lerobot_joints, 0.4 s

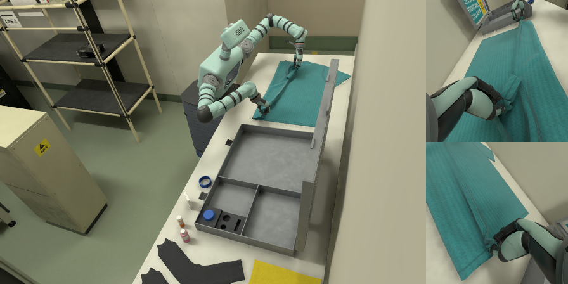R joints 81 88 -48 136 -121 86 -156, 453 -198 50, -20 -3 -98, 89 40 -20, 0, tips 14 36 103, 18 48 105, 4 46 103. L joints 82 105 -59 114 148 -75 5, 463 308 69, -33 -6 -94, -66 72 19, 1, tips 13 -34 103, 18 -49 105, 4 -48 105. Torso joints 94. Base. Camera 1085 -1440 1173, -47 56 -68, 85 51 -17
{"right_j1.pos": 81.2, "right_j2.pos": 88.2, "right_j3.pos": -48.0, "right_j4.pos": 136.3, "right_j5.pos": -121.1, "right_j6.pos": 85.5, "right_j7.pos": -155.8, "right_grip.pos": 0, "right_thumb_x.pos": 13.9, "right_thumb_y.pos": 35.9, "right_thumb_z.pos": 102.6, "right_index_x.pos": 17.9, "right_index_y.pos": 47.8, "right_index_z.pos": 104.7, "right_middle_x.pos": 3.9, "right_middle_y.pos": 45.7, "right_middle_z.pos": 103.5, "left_j1.pos": 81.6, "left_j2.pos": 105.4, "left_j3.pos": -59.3, "left_j4.pos": 113.9, "left_j5.pos": 147.8, "left_j6.pos": -75.2, "left_j7.pos": 5.2, "left_grip.pos": 2, "left_thumb_x.pos": 13.4, "left_thumb_y.pos": -34.5, "left_thumb_z.pos": 103.1, "left_index_x.pos": 17.7, "left_index_y.pos": -48.9, "left_index_z.pos": 105.1, "left_middle_x.pos": 4.0, "left_middle_y.pos": -48.1, "left_middle_z.pos": 104.6, "t1.pos": 94.1, "forward.pos": 0.0, "left.pos": 0.0, "turn_left.pos": 0.0}

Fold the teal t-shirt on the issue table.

{"right_j1.pos": 81.1, "right_j2.pos": 88.1, "right_j3.pos": -48.1, "right_j4.pos": 136.2, "right_j5.pos": -121.3, "right_j6.pos": 85.5, "right_j7.pos": -155.8, "right_grip.pos": 0, "right_thumb_x.pos": 14.7, "right_thumb_y.pos": 46.0, "right_thumb_z.pos": 98.5, "right_index_x.pos": 17.1, "right_index_y.pos": 38.1, "right_index_z.pos": 100.8, "right_middle_x.pos": 3.9, "right_middle_y.pos": 43.4, "right_middle_z.pos": 102.5, "left_j1.pos": 57.0, "left_j2.pos": 102.1, "left_j3.pos": -31.4, "left_j4.pos": 112.6, "left_j5.pos": 146.6, "left_j6.pos": -79.7, "left_j7.pos": 9.4, "left_grip.pos": 0, "left_thumb_x.pos": 14.7, "left_thumb_y.pos": -45.9, "left_thumb_z.pos": 98.6, "left_index_x.pos": 16.6, "left_index_y.pos": -39.6, "left_index_z.pos": 102.0, "left_middle_x.pos": 4.1, "left_middle_y.pos": -43.9, "left_middle_z.pos": 102.8, "t1.pos": 94.8, "forward.pos": 0.2, "left.pos": -0.1, "turn_left.pos": 0.0}
